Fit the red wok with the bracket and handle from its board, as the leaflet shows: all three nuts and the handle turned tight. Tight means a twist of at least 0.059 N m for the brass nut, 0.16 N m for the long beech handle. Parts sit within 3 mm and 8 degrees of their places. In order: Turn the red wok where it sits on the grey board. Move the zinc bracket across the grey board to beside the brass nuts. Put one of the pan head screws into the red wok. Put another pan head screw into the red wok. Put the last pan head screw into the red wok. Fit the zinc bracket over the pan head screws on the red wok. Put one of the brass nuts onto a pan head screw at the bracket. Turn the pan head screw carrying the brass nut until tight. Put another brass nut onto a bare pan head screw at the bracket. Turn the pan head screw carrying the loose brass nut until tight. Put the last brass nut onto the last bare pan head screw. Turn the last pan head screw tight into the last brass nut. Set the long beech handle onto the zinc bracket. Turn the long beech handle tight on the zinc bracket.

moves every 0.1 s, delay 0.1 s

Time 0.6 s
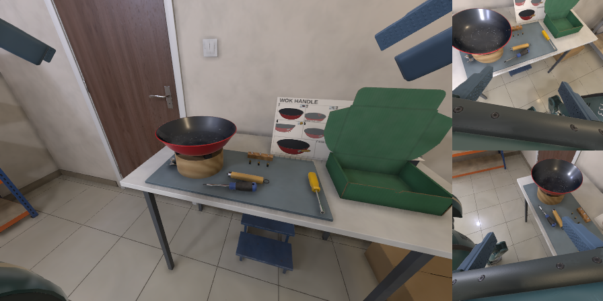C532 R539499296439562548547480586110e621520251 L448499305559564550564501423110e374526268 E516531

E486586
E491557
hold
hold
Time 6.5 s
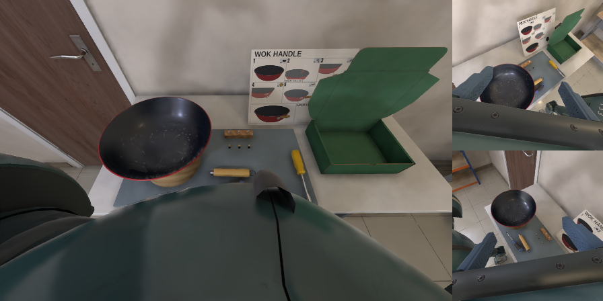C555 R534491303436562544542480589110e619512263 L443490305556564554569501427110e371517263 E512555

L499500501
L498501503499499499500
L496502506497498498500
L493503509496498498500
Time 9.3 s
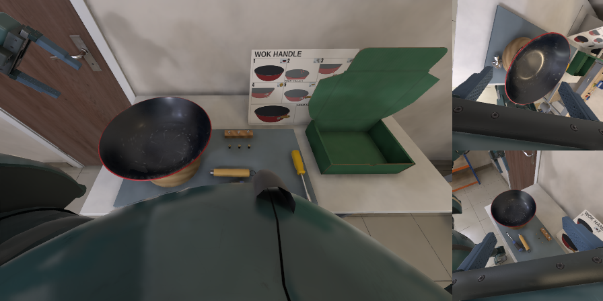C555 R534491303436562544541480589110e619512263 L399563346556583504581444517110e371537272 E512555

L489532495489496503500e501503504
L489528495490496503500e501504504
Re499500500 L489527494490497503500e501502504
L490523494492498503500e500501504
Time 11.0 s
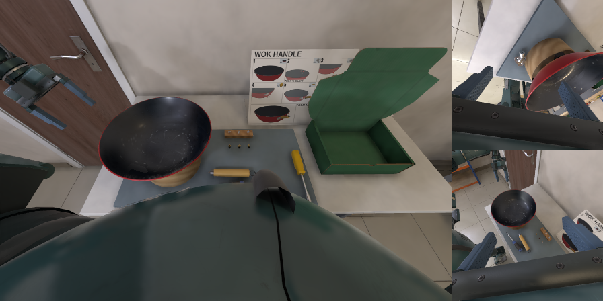C555 R534491303435562544542481589110e619512263 L390586342550585486582458538110e372539276 E512555

R479530539479505505500
R471545549472508505500
R465560554467511504500
R460576555465513502500
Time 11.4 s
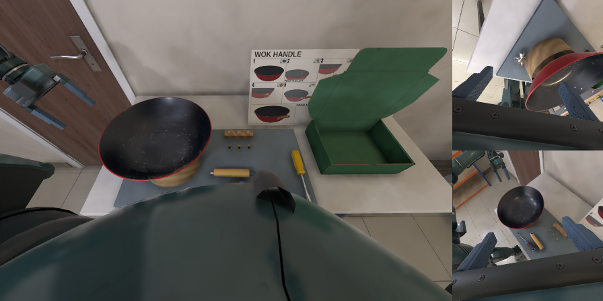C555 R526503319433569529548511587110e612515274 L390586342550585486582458538110e372539276 E512555

R458591550464515499500
R458598539466516496500e457526533
R460600527470516493500
R465594517475515491500 L500499500
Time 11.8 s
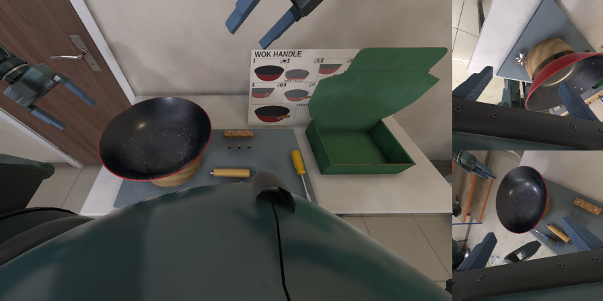C555 R509540340437578503565550558110e595526290 L390586342550585486582458538110e372539275 E512555

R471583508480513491500
R479566502485510492500
R486547499490507493500
R492526499495504496500
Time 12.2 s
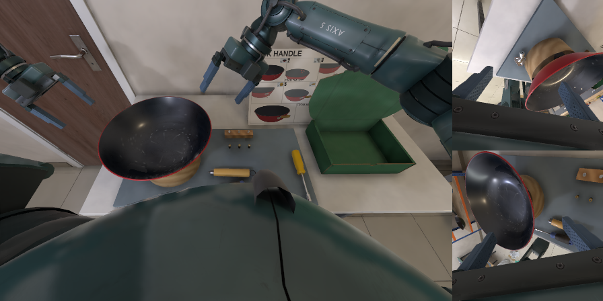C555 R496575345446583488579555527110e579537298 L390585342550585486582458538110e372539275 E512555

R497509500
hold
hold
hold
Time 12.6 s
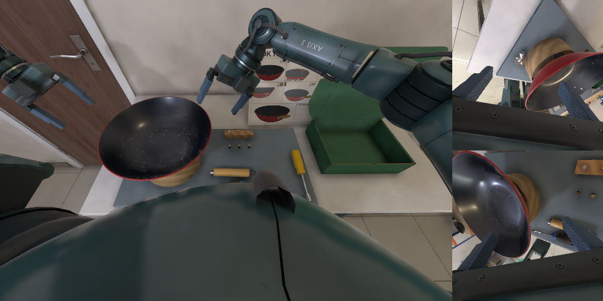C555 R494582345449585486582553522110e575540299 L390585342550585486582458538110e372539276 E512555

R499502499500500500491
R498504499500500500474e500497500
R496506498e499498500
R495507498500500500472e498503500
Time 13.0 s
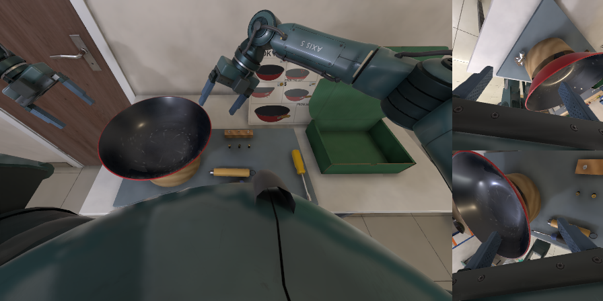C555 R494583344449585487582553522090e576539299 L390585342550585486582458538110e372539276 E512555

R495509497
R495509498500500499473
R495508497
R494508497500500500473
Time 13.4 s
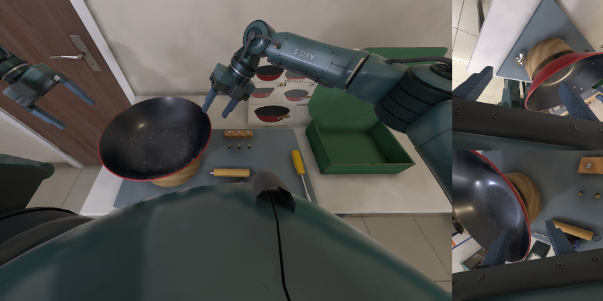C555 R491587343449585486582553522054e574541299 L390585342550585486582458538110e372539276 E512555

R494509497
R494510498500500500480
R492513497
R490517497500501500493
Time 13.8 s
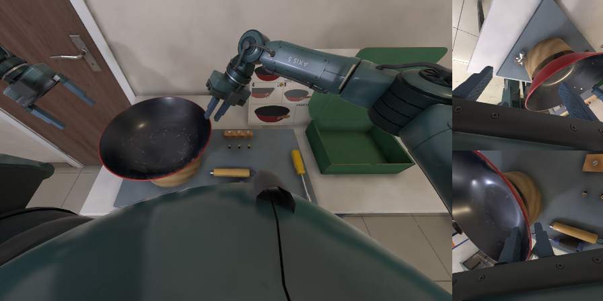C555 R489591342449585486582553522021e573543299 L390585342550585486582458538110e372539276 E512555

R491515498
R493511498500500500500
R496506499
hold
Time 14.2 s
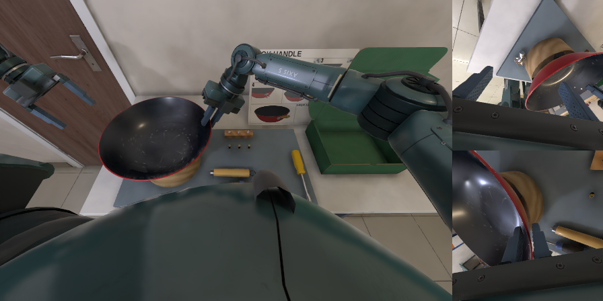C555 R485597341449585486582553521017e570546299 L390585342550585486582458538110e372539276 E512555

hold
R501500500500500500484
hold
R500500500
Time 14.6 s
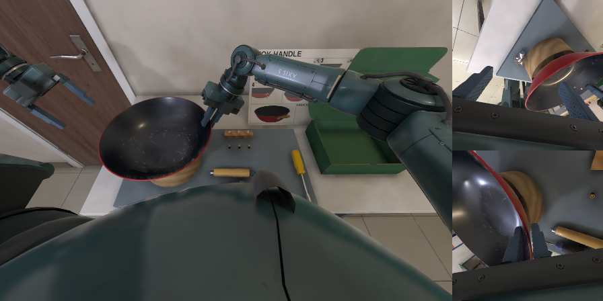C555 R485597341449585486582553521010e570546300 L390585342550585486582458538110e372539276 E512555

hold
R501501500
R501501497500503500500
R502501493500507500500
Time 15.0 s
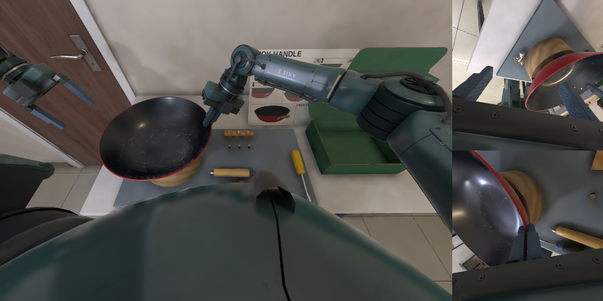C555 R485597341449585487582553521002e570546300 L390585342550585486582458538110e372539276 E512555

R503501488500510500500
R503501484500512499500
R502501482500513499500
R501501482500513500500
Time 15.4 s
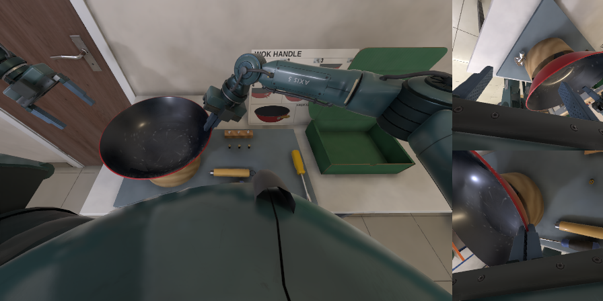C555 R486597336447585496585553507002e577545298 L390585342550585486582458538110e372539276 E512555

R500500482500513500500
R499500482499513499500
R498500481499513500500
R498500482499513500500
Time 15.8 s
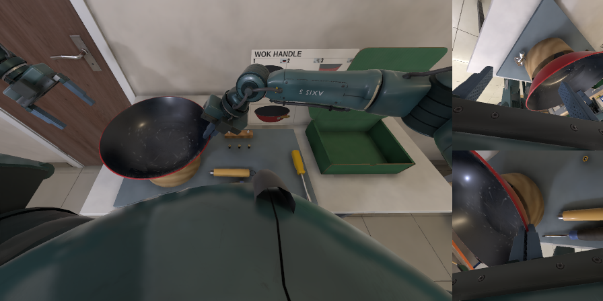C555 R486597328447585507584553490002e584541296 L390585342550585486582458538110e372539276 E512555

R497500483499512500500
R496500483499512500500
R496500486499510500500
R496499490499507500500e497493501
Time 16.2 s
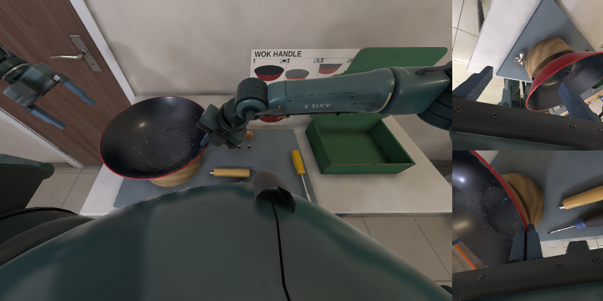C555 R485597321450585518580553474002e585536296 L390585342550585486582458538110e372539276 E512555

R498499495 Le500500500
R499499498499501500500
hold
hold
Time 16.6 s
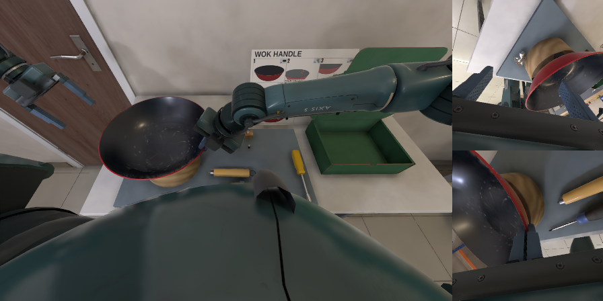C555 R484597319451585520579553470002e583534296 L390585342550585486582458538110e372539276 E512555

R500500500499500500528 L504511499496500500486
R501499499 L508524497491501500460
R504494498 L514537495487503500500
R508488498 L518546494485503501460
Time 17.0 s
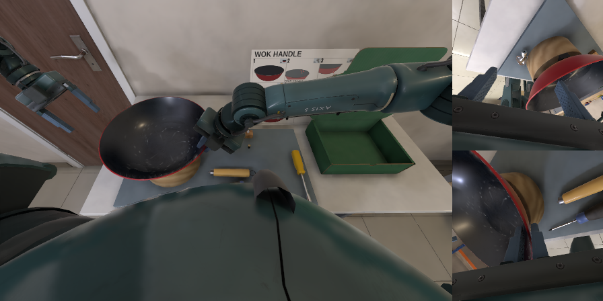C555 R484597319451585519579553470017e584534296 L392592341550584478583461541093e373540278 E512555

R513481497 L520550492484504501460e515518527
R520477497501498498500 L521550491483504501460
R536482501505495494500 L523546491484504502463
R552489507508491490500 L526545489484504502500
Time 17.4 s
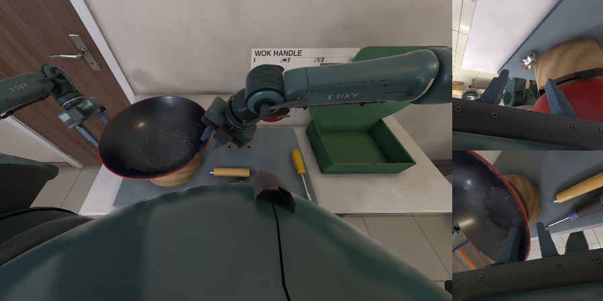C555 R492588318452586520581551472030e589529294 L401613338547576455586473544057e380548290 E512555

R561495510509489488500e536485476 L523534491488505502500
R563496512509489486503e535485474 L519523493492505502500
R564496512510489486500e532489472 L510511495497503502500
R564496512510488486503e532492469 L503504498
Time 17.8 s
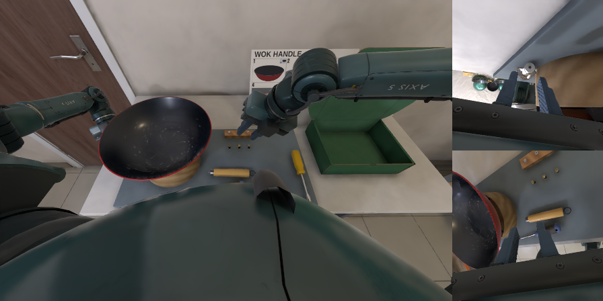C555 R517586322465590525592538491033e604523284 L410627334541569440589482542033e389558299 E512555

R566495512510488485500
R564495512509488485500 L500499501500500500500
R564494512509488485500
R562494511509489486500
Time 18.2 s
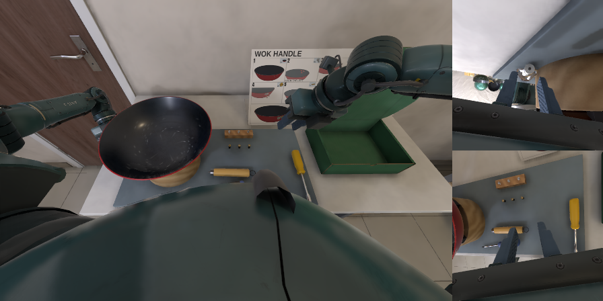C555 R546583327479592533598517513034e618521269 L411627334541569440589483541033e389558299 E512555

R551495509508491488500e516499473
R536497507505494491500
R518498504503497495500
R506499502
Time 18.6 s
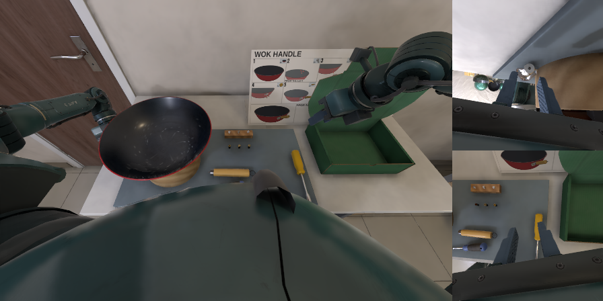C555 R565581330489591540597500525034e625521257 L411627334541569440589483541033e390558299 E512555

hold
hold
hold
hold
L504507492496499501500
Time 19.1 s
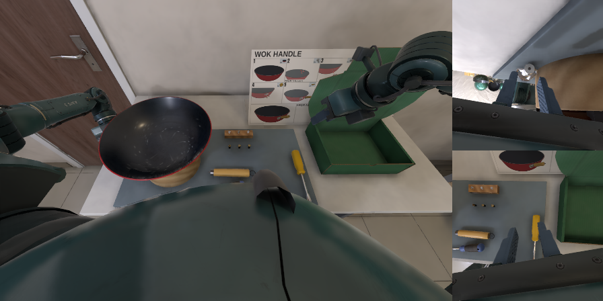C555 R565581330490591541597500525034e625521256 L411627334541569440589483541033e390558299 E512555

L509513485493499501500
L510514485494499501500
L507511488497499501500
L506509490
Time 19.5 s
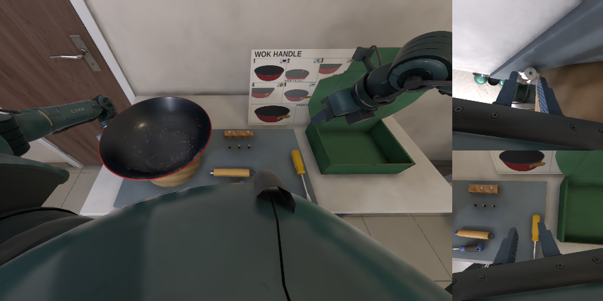C555 R565581330490591541597500525034e625521256 L414631329541565436589488544033e390560299 E512555

L505508492
L503505495
L501502498
hold
